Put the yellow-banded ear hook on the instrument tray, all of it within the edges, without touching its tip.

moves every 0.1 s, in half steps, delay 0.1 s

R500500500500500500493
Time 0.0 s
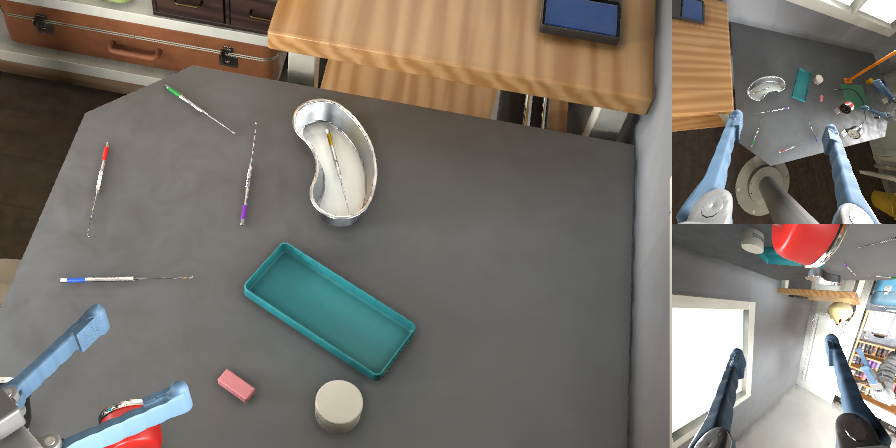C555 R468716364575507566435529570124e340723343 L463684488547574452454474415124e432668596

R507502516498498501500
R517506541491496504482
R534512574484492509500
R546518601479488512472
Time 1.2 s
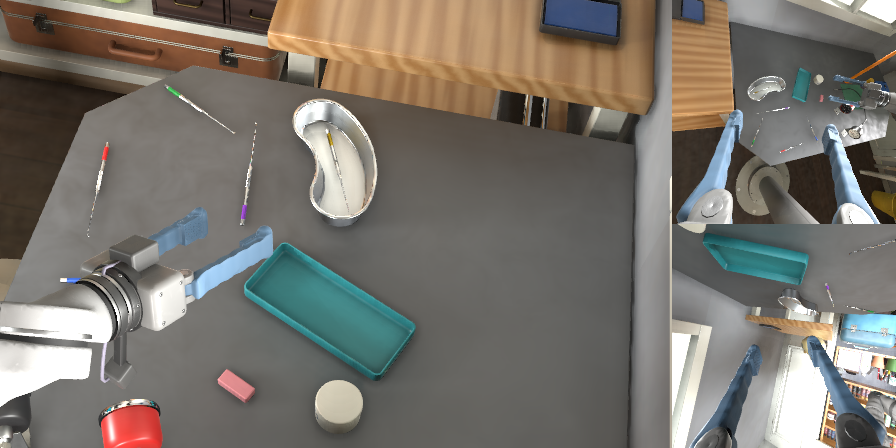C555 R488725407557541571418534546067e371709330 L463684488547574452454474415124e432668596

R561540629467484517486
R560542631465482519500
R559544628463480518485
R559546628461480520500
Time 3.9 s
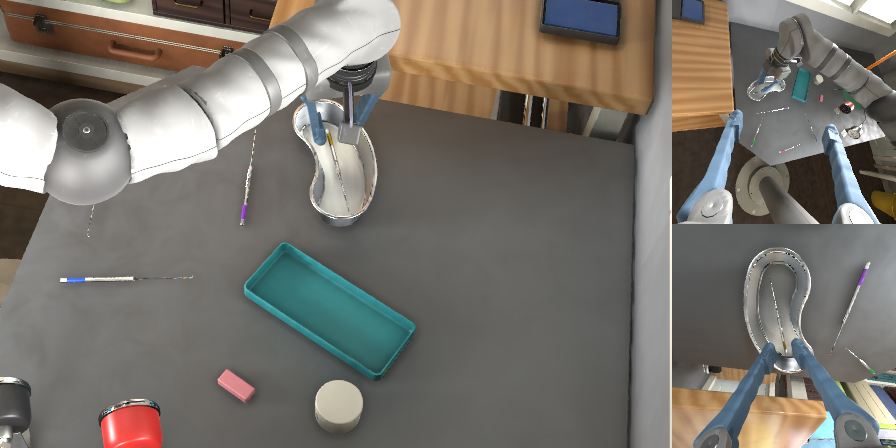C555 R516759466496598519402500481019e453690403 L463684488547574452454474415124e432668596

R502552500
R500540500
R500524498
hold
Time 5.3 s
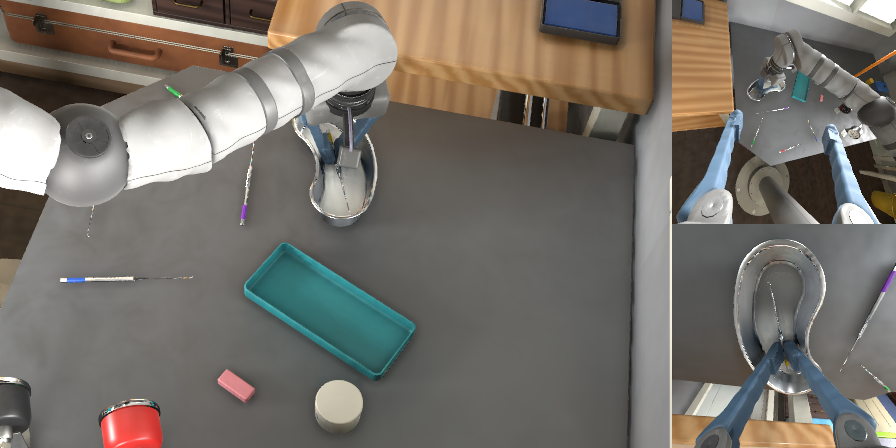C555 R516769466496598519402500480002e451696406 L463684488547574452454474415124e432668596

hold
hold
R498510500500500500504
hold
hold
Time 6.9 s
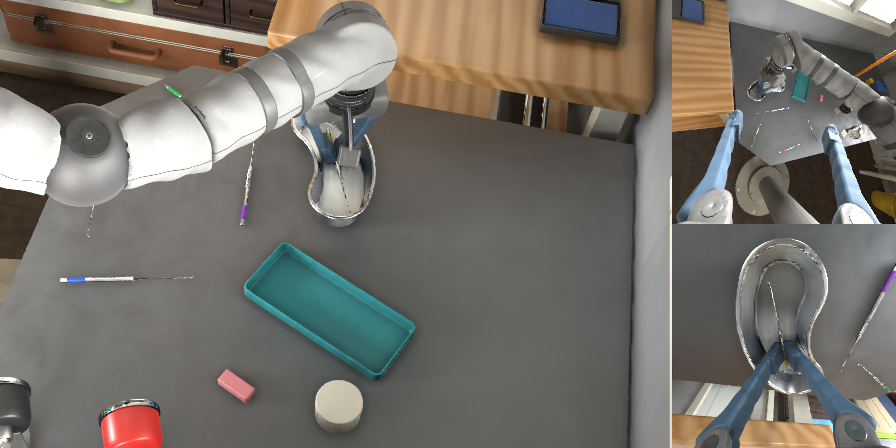C555 R516769466496598518402500480001e451696406 L463684488547574452454474415124e432668596

R498454500
R500432502
R500442500
hold
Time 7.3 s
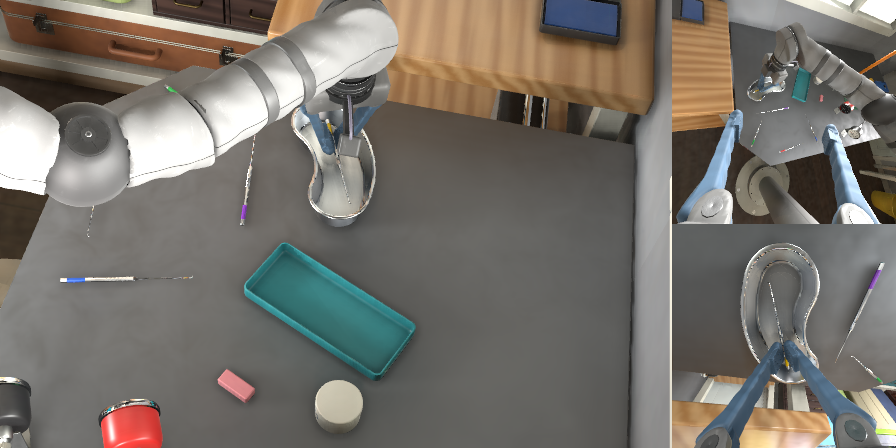C555 R516762466497598518402500480001e452693404 L463684488547574452454474415124e432668596

hold
R500494500
hold
hold
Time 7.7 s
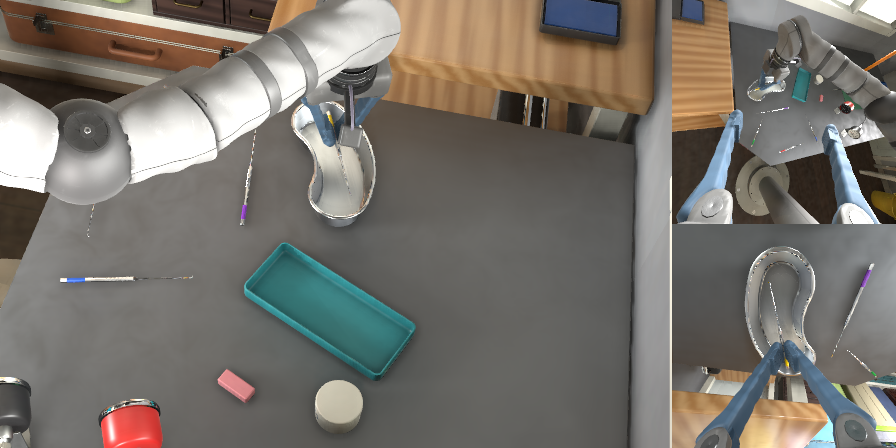C555 R516760466496598518402500480001e453691403 L463684488547574452454474415124e432668596

R495478470500486500500
R492460437500472500500
R488456401500460500500
R482468381501456502500
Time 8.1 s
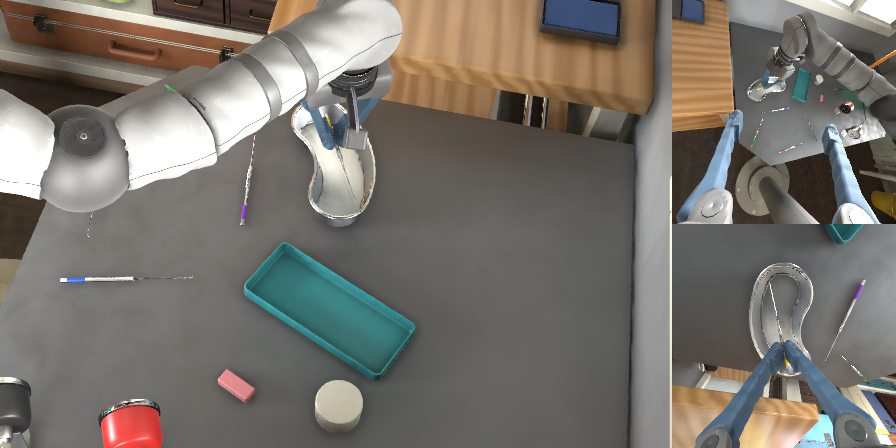C555 R515756461495598518404500472001e453689400 L463684488547574452454474415124e432668597

R480484372501452502500e483482406
R479494368500452502500e478488409
R482502366500452502500
R482508366500452502500
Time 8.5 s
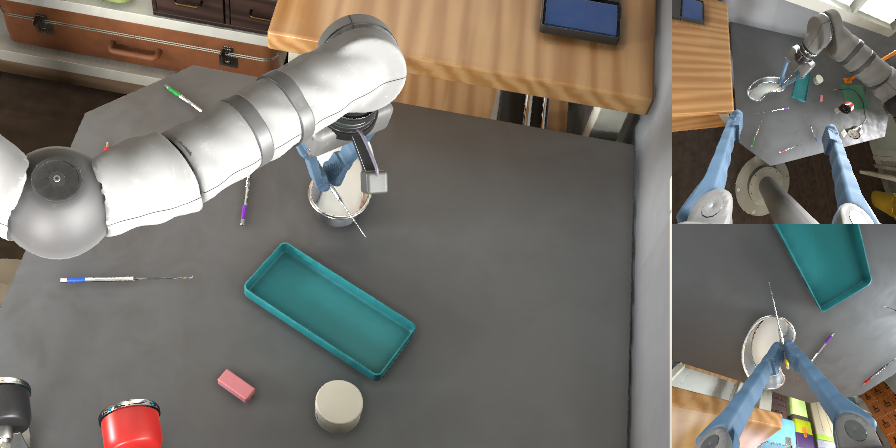C555 R512753441491598516414500448001e450685385 L463684488547574452454474415124e432668597

R482516364500452502500
R481522368500452500500
R483526385500458500500
R486526409500466500500
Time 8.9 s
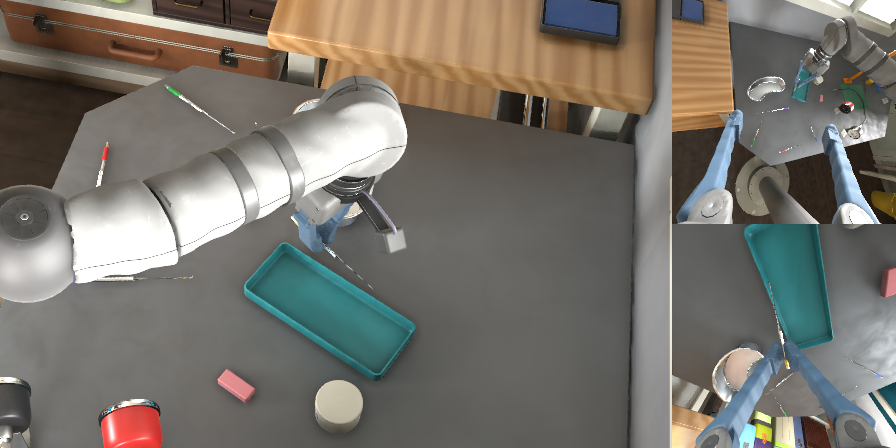C555 R509756420487598513431500428001e446683372 L463684488547574452454474415124e432668597

R492522439500476502500
R495516460
R498508481498492501500
R500504492
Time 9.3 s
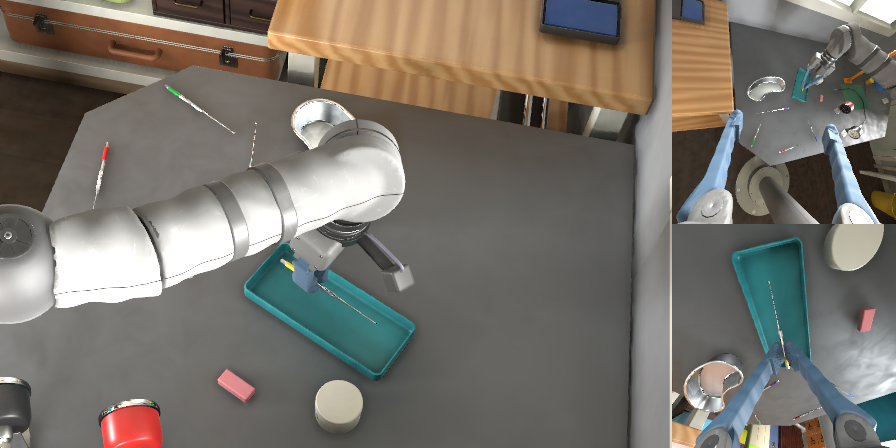C555 R508759410484598512440500420001e443683367 L463684488547574452454474415124e432668597

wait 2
R500500500
hold
R500502500
R500520498
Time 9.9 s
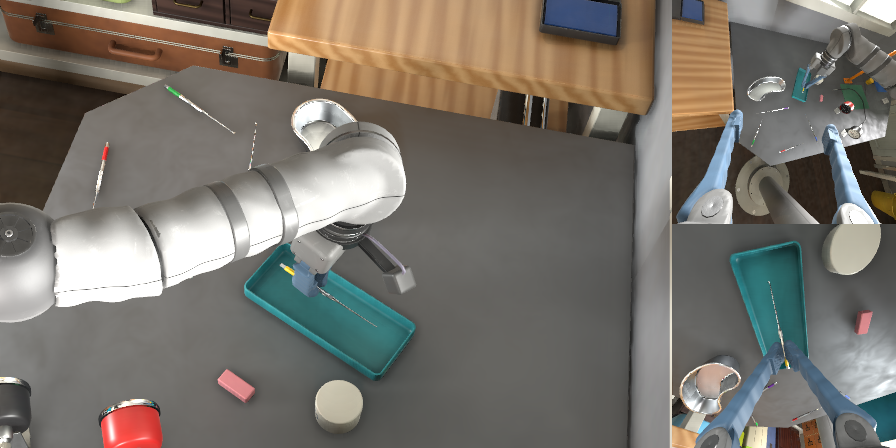C555 R508759409484598511441499419001e443683367 L463684488547574452454474415124e432668596

R500538498
R500548498
R500544500500500498500
R502532499
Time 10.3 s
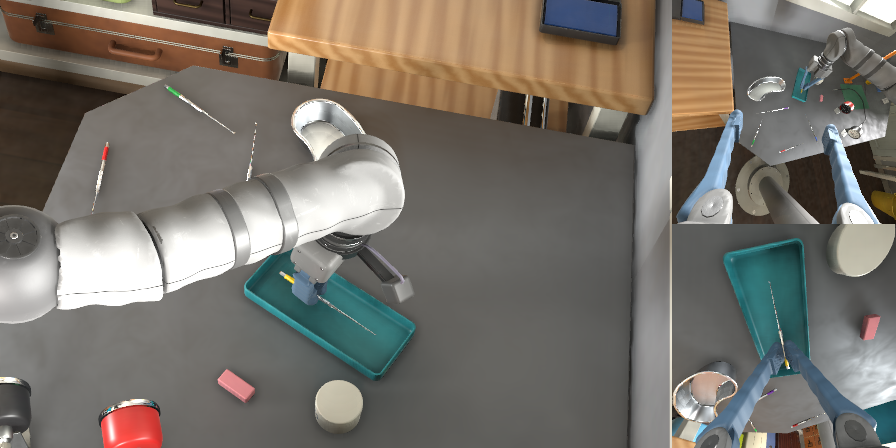C555 R508765409484598511441499419001e443685368 L463684488547574452454474415124e432668596

R500522500500500498505
R500512500
R500506500
hold
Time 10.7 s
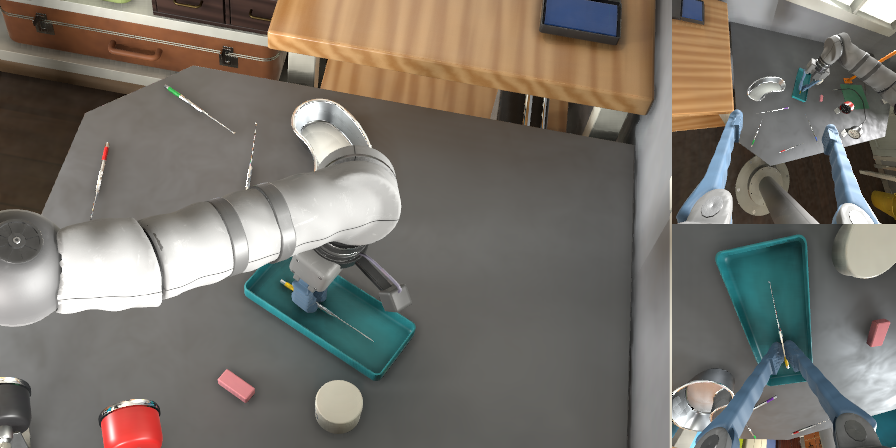C555 R508768409485598511441500419010e443687369 L463684488547574452454474415124e432668596

hold
hold
R500482500502500499500
R500466500504502493514
R500450502510504482500e468496443
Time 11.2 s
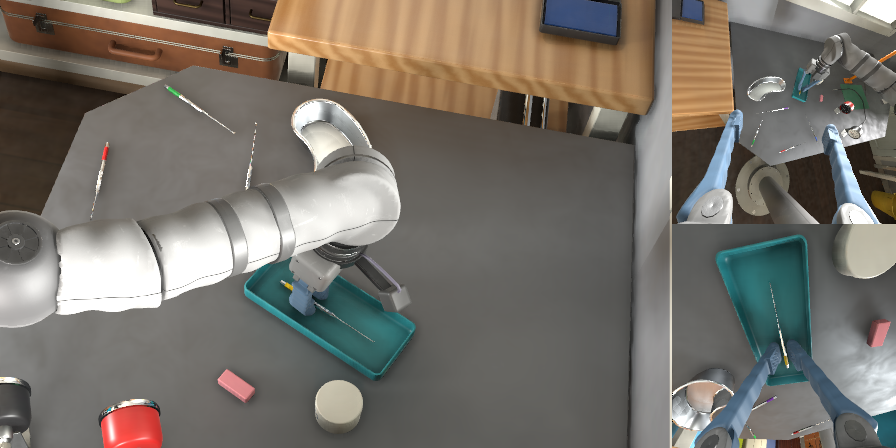C555 R508767409485598511441501419011e443687368 L464684488547574452454474415124e432668596

R498446501515506471540
R496444501519508463540
R496442501522508458540
R491440504522508456540
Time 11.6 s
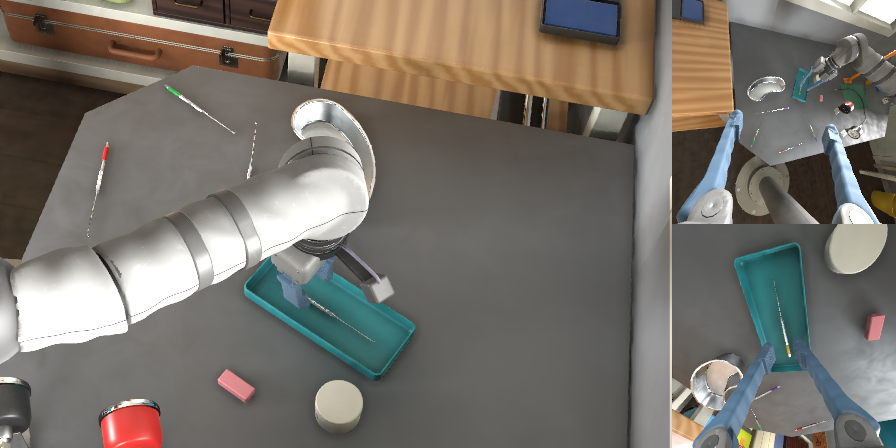C555 R508759409501598519440515421043e436687358 L463684488547574452454474415124e432668597

R487440503522508456540
R481438502522508456540
R477438503524508456540
R470438503524508456533
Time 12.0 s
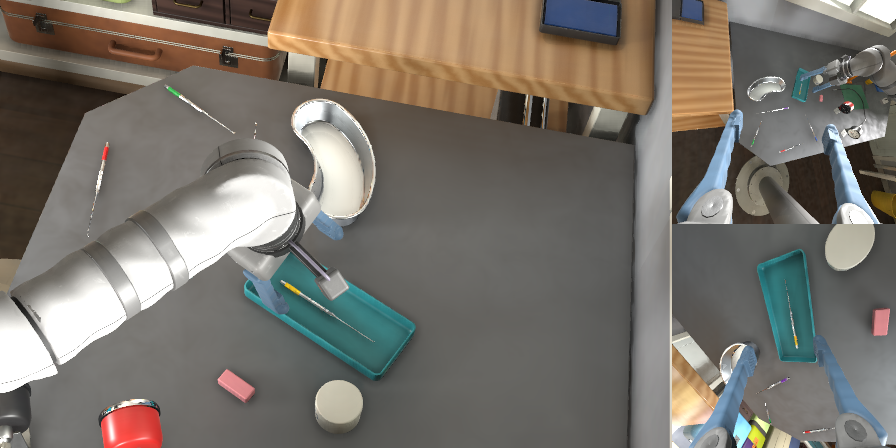C555 R506750410525592529443538427091e423689344 L463684488547574452454474415124e432668597

R465438502522508456500
R456438502522508456500
R448440502522508458500
R446446504521506462500
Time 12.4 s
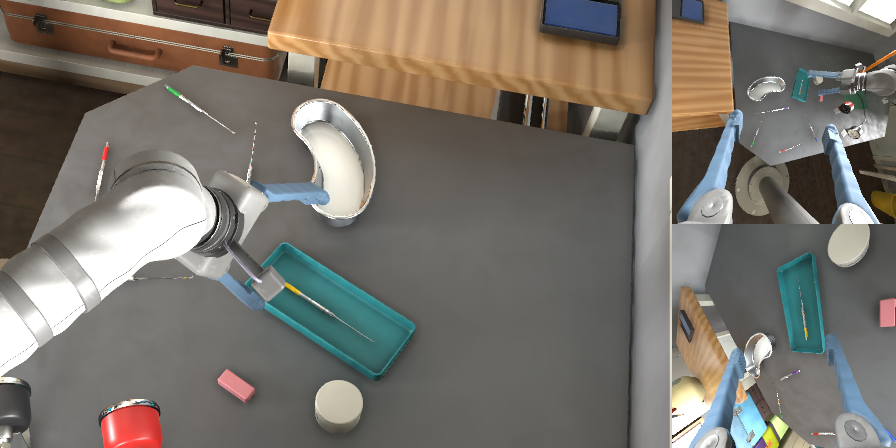C555 R500740410548579537452559435124e407690333 L463684488547574452454474415124e432668597

R448454504518504467500
R460466505514502476500
R472478504509502486500
R485488503
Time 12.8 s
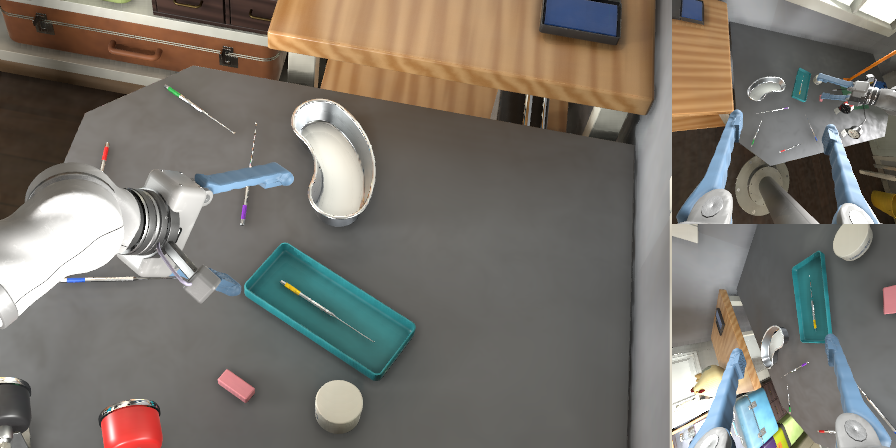C555 R492733411562566542462572442124e392687326 L463684488547574452454474415124e432668597

R494494501503500497500
hold
R498500500
hold
